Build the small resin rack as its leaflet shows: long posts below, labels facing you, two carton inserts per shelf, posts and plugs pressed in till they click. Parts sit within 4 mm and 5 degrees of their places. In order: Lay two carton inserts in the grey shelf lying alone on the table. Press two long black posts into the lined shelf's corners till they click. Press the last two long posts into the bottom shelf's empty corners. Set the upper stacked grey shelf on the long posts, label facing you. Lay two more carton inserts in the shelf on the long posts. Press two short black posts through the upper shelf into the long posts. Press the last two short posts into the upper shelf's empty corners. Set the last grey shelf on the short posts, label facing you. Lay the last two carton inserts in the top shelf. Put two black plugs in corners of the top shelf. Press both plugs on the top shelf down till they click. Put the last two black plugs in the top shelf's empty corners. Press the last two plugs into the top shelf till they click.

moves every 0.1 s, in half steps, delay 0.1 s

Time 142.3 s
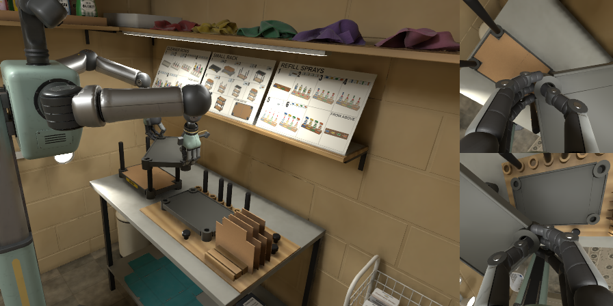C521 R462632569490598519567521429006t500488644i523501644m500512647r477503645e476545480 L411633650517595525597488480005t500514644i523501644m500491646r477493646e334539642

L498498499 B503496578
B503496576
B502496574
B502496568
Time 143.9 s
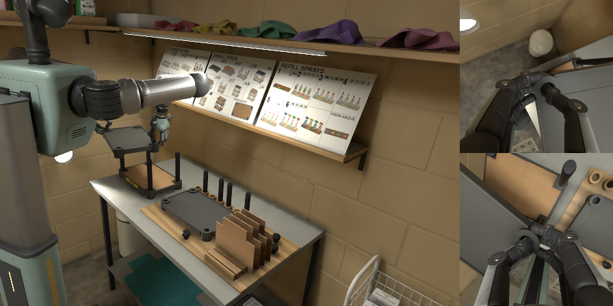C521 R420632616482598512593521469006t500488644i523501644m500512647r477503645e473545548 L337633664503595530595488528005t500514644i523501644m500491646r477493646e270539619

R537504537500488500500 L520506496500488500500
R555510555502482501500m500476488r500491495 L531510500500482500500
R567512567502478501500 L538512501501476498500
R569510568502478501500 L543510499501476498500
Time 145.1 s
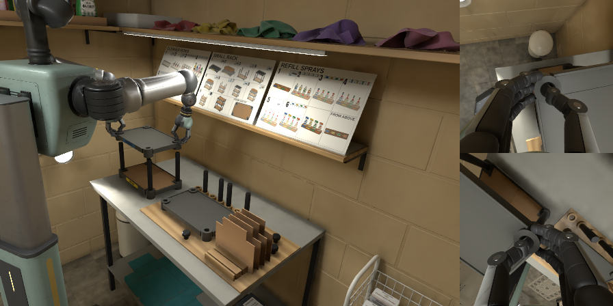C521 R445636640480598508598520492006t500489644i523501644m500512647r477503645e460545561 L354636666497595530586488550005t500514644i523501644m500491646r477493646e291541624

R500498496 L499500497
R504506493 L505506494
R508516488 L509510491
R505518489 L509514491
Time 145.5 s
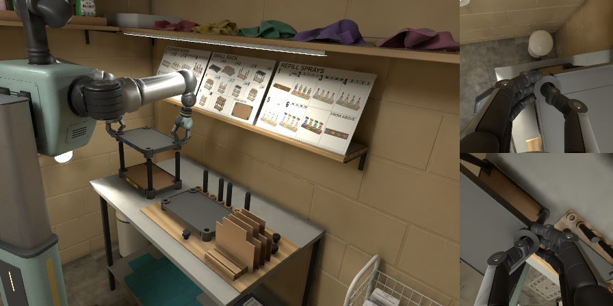C521 R446637639481598507598520492006t500489644i523501644m500512647r477503645e459545561 L354638665497595530586488550005t500514644i523501644m500491646r477493646e291542624

R502518492 L505516494
R500516496 L502516496
R497514496 L499514497
R497506496t500525485i500496498m500475487r500491496 L499508497
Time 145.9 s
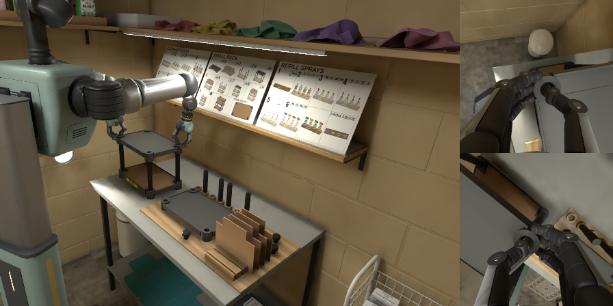C521 R447642639480598507598520492006t500489644i523501644m500512647r477503645e460548561 L355642665496595530586488550005t500514644i523501644m500491646r477493646e293544624

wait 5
R498498495
Lm500523487r500517491
hold
hold
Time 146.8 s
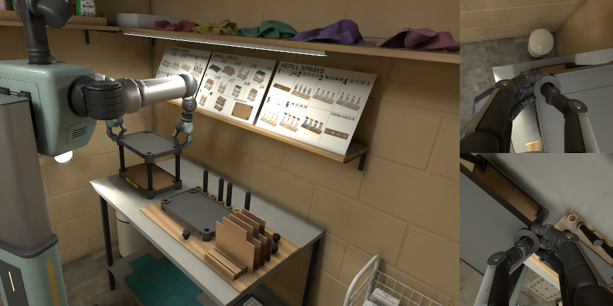C521 R446643638480598507598520492006t500489644i523501644m500512647r477503645e460548561 L355643665497595530586488550005t500514644i523501644m500491646r477493646e293545625

R497504496 L501504498
R497512496 L501510498
R498514495 L500514496
R498514495 L500514496
L500508496
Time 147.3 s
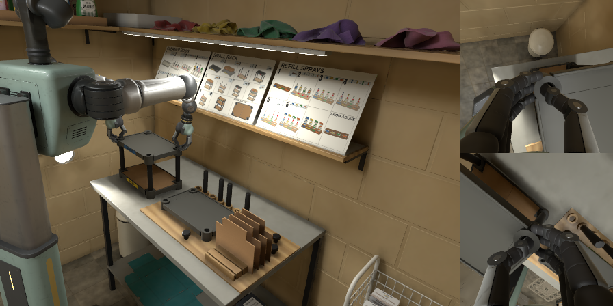C521 R446645638480598507598520492006t500489644i523501644m500512647r477503645e460550561 L355645665497595530586487550005t500514644i523501644m500491646r477493646e293546625

hold
hold
R499500497t500519490i500497499m500481491r500494497 L500508496499500502500t500481491i500501500m500518491r500513494
Rt500507497i500499500m500493497r500498499 Lt500493497i500501500m500506497r500505498
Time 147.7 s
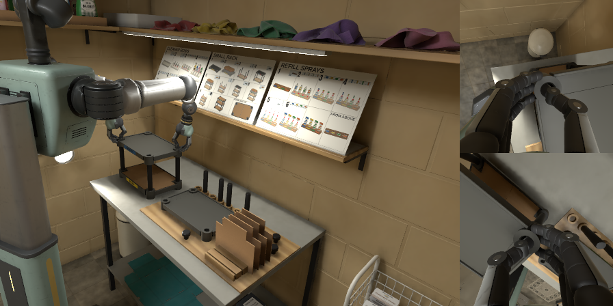C521 R446646638480598507598520492006t500489644i523501644m500512647r477503645e460551561 L355645665497595530586487550005t500514644i523501644m500491646r477493646e293547625

Rt500499500i500501500m500501500r500501500 Lt500501500i500499500m500500501r500499500
Lm500499500
R497498496t500499500i500501500r500501500 Lt500501500i500499500r500499500
Ri500501500m500500499r500501500 Lt500501500i500498500m500500499
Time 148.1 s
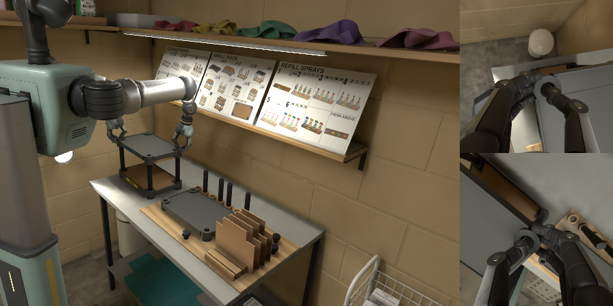C521 R446646638480598507598520492010t500487645i523502644m500515647r477504645e459551561 L355645665496595530586488549009t500516644i523500644m500489646r477491646e294547625

Rt500497500i500503500m500502500r500503500 Lt500503500i500497500m500498500r500497500
Rt500493499i500510500m500505499r500510500 Lt500505500i500495500m500496500r500496500
Rt500494500i500515501r500514500
Rt500496500i500516501r500513501 Lt500505500i500498500m500498500r500498500
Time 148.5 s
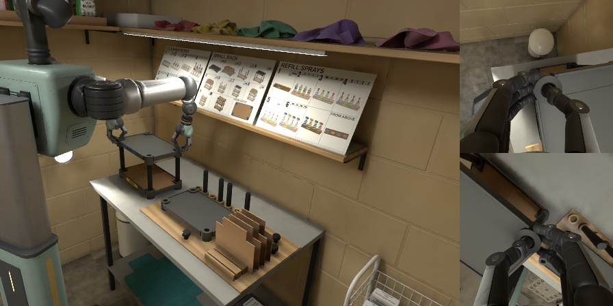C521 R446646638480598507598521492014t500485644i523505644m500517647r477507645e460551561 L355646665496595530586488550012t500516644i523497645m500487646r477489646e294547625

Rt500497501i500508502m500500501r500506501 L500500496t500505501
R498492499t500497501i500502501m500498500r500501501 L499490497t500505501
R498484499t500496502m500497500 L500478496500500500500t500506501
R502466492501506503500 L505462487500498496500
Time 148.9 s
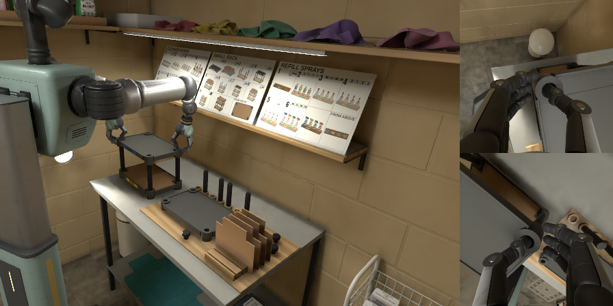C521 R446646638480598507598521492018t500483644i523519646m500519647r477518646e460551561 L355645665496595530586488550016t500519643i523495645m500485646r477487646e293547625

R512456477501516507500t500496501 L514452476498494490500t500501501i500499500
R527468455502532514500t500500501 L536454455495488479500t500499501i500495501m500499500r500497500e484480496
R540484439502548519500t500501499 L553466435493484470500t500497500i500491501m500498500
R546494431502554523500 L564474427492482467500t500497500i500490501r500497500
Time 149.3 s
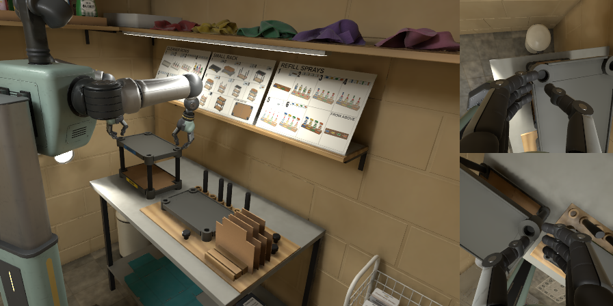C521 R448639635476596511594526479020t500479645i523517646m500517646r477517646e469548553 L359637660504596528582481554019t500522644i523494645m500485646r477487646e290542624

R546496431503554526500t500502499 L562480426490482466500t500497500i500493501
R542498434502552528500t500501500 L564482427491482464500i500496501
R539502437499550529500 L561486428490482466500i500498501
R536506438496550530500 L561490428488484465500r500499500
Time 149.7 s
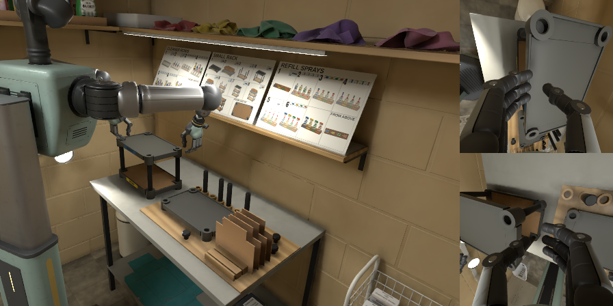C521 R458638620466591525572542445018t500481645i523517646m500517646r477517646e486554530 L374632644525594524567465566018t500519644i523485646m500484646r477484646e285545624

R535508439496548530500 L562492430488484467500
R531508448498542526500 L553494439488486470500e499522502
R523506460499530520500 L540496453491490478500e501518503
R509502478499516511500 L520498474496496487500
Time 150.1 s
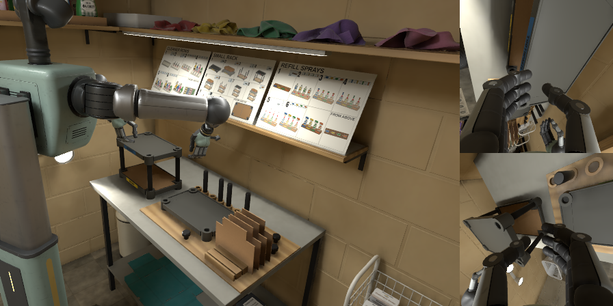C521 R466639608459583537538552424018t500481645i523517646m500517646r477517646e493560508 L387630629544588521548458577018t500519644i523484647m500483646r477483646e284550624

R500498496
hold
hold
hold
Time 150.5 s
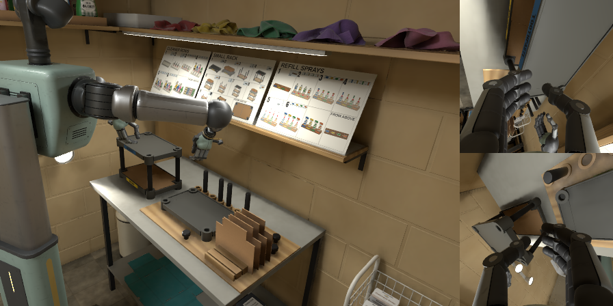C521 R467640605457582539530554421018t500481645i523517646m500517646r477517646e493561504 L390630626548585520544457578018t500519644i523484647m500483646r477483646e284552624

hold
B499497497
B497489486
B494478471
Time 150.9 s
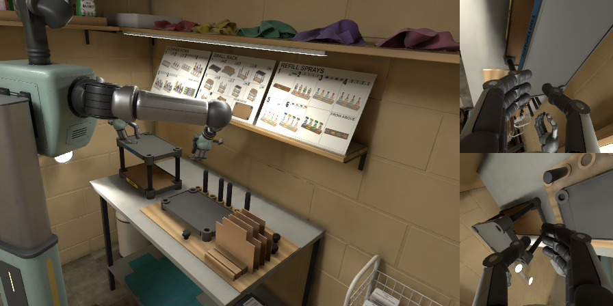C521 R468640605458582539530553421018t500481645i523517646m500517646r477517646e494561503 L391630626549585520545457578018t500519644i523484647m500483646r477483646e284552623

B491467457
B488457445
B486450435
B484448431
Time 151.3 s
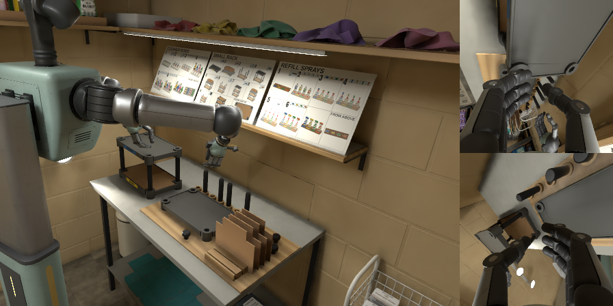C521 R490640581463582544520553418018t500481645i523517646m500517646r477517646e504561476 L416630611551585513554457572018t500519644i523484647m500483646r477483646e311552621

B483447429
B484449432
B486454438
B488461448
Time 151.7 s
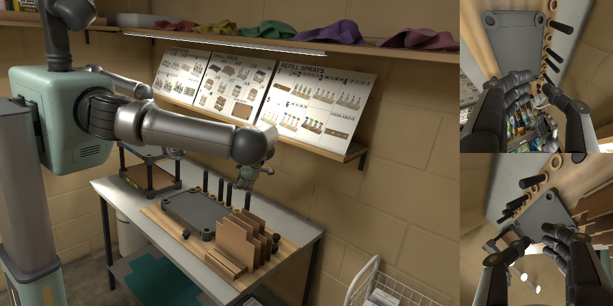C521 R523640531473581551502554416018t500481645i523517646m500517646r477517646e513561427 L457630576552585503568457559018t500519644i523484647m500483646r477483646e355552610

R494498504500500500500 B492471461
B495481474
hold
hold
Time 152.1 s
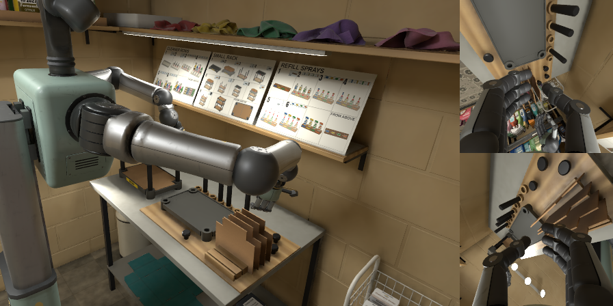C521 R536640499479581555491554416018t500481645i523517646m500517646r477517646e514561398 L477630552552585497575457550018t500519644i523484647m500483646r477483646e379552599

hold
hold
hold
hold
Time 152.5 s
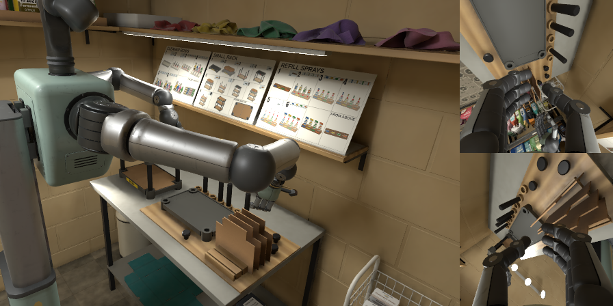C521 R535640501479582554492554416018t500481645i523517646m500517646r477517646e514561397 L476630554552585496575457550018t500519644i523484647m500483646r477483646e380552599

hold
R497498501
hold
hold
